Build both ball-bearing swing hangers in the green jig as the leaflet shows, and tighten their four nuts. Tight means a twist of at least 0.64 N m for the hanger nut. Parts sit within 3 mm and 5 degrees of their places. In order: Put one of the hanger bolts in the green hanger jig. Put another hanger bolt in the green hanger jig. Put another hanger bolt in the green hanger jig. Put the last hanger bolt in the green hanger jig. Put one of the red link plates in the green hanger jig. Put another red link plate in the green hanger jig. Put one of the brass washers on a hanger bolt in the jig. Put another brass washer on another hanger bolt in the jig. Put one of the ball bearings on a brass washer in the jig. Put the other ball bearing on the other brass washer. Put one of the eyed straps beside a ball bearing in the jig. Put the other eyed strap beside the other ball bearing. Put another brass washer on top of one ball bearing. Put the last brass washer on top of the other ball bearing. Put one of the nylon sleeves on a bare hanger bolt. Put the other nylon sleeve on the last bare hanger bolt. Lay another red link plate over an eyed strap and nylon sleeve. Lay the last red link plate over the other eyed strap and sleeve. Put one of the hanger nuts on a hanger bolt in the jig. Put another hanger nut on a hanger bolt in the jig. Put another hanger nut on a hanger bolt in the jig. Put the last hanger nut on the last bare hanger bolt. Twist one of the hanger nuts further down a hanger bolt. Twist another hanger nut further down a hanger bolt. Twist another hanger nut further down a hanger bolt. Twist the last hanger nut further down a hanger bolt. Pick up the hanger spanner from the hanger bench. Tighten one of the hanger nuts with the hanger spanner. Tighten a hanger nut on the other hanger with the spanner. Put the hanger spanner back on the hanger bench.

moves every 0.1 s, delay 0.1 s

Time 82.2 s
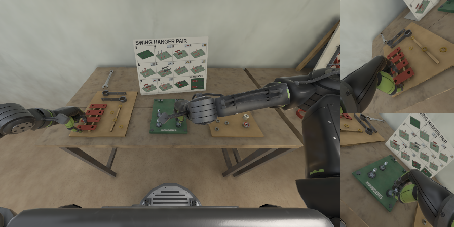C550 R511603327499600506473493596000t516538624i524554626m506552626r490542558l479541552e595543305 L402607324500600503500503400021t515479624i515428626m506457575r490460566l478461560e367547230 E500550

R502502501
R502502500500499500500
R501502500
R500502500
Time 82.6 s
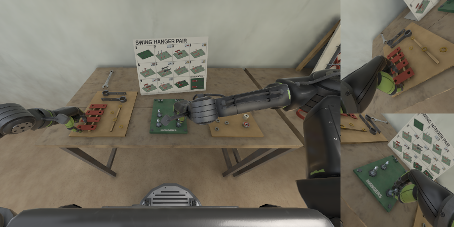C550 R511604328500600507467493594000t516538624i524554626m506552626r490542558l479541552e596544304 L402607324500600503500503400021t515479624i515428626m506457575r490460566l478461560e367547230 E500550

R500502499
R501501499
hold
R501500499
